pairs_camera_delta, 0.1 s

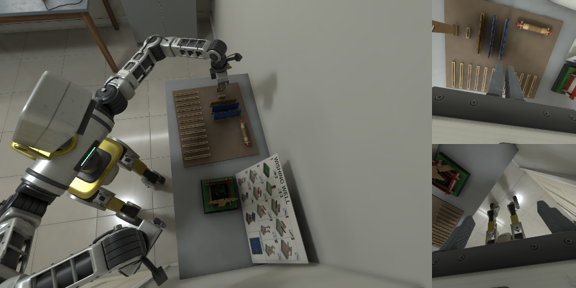R -185 281 605, -4 40 92, -50 78 -36, 110. L 33 -269 1009, 14 39 91, 18 89 -41, 7. Base. Camera 1123, 4 -40 -92

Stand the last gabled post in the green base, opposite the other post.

R: position x=+0 y=+0 z=+0 | L: position x=+0 y=-51 z=+23 rotation rx=+0.0 ry=-0.2 rz=-0.5 grip=+2 | base forward=+0 left=+0 turn_left=+0.0
